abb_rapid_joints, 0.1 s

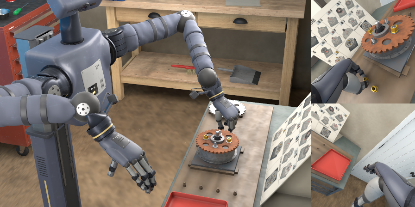R joints 5 107 4 118 -90 58 -147, 468 -396 1106, 0 0 -100, 100 0 0, 96, tips 15 -12 123, 21 106 124, 4 106 125, -13 107 122, -28 104 102. L joints 100 57 -123 112 52 -39 57, 533 227 889, -1 0 -100, -94 34 0, 1, tips 16 -35 124, 16 -58 125, 7 -45 63, -10 -43 56, -22 -41 51. Torso joints 692. Base. Camera 939 -1207 1826, -38 79 -48, 91 42 -4
T_ROB_R: MoveAbsJ [5.2,107.4,4.2,117.9,-89.6,57.9,-146.6], vmax, fine, tool0;
T_ROB_R: g_MoveTo 96.0;
T_ROB_R: Set_thumb [14.9,-12.0,123.1];
T_ROB_R: Set_index [21.1,105.6,124.2];
T_ROB_R: Set_middle [3.9,106.3,125.3];
T_ROB_R: Set_ring [-12.6,106.7,121.6];
T_ROB_R: Set_little [-28.2,104.4,102.2];
T_ROB_L: MoveAbsJ [100.4,57.2,-123.4,112.5,52.4,-38.5,56.5], vmax, fine, tool0;
T_ROB_L: g_MoveTo 1.2;
T_ROB_L: Set_thumb [15.8,-35.4,124.2];
T_ROB_L: Set_index [16.3,-58.5,125.4];
T_ROB_L: Set_middle [6.8,-44.7,62.7];
T_ROB_L: Set_ring [-10.1,-43.2,55.5];
T_ROB_L: Set_little [-21.8,-41.5,50.7];
Set_torso [692.1];
Set_base [0.0,0.0,0.0];

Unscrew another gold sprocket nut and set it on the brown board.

T_ROB_R: MoveAbsJ [5.0,107.4,4.3,117.9,-89.5,57.8,-146.6], vmax, fine, tool0;
T_ROB_L: MoveAbsJ [100.3,57.1,-123.4,112.4,52.4,-38.5,56.5], vmax, fine, tool0;
T_ROB_L: g_MoveTo 2.1;
T_ROB_L: Set_thumb [15.7,-33.8,124.2];
T_ROB_L: Set_index [15.7,-60.0,125.4];
T_ROB_L: Set_middle [6.8,-44.7,62.6];
T_ROB_L: Set_ring [-10.3,-43.5,55.3];
T_ROB_L: Set_little [-21.3,-41.1,50.9];
Set_base [0.0,-0.1,0.0];
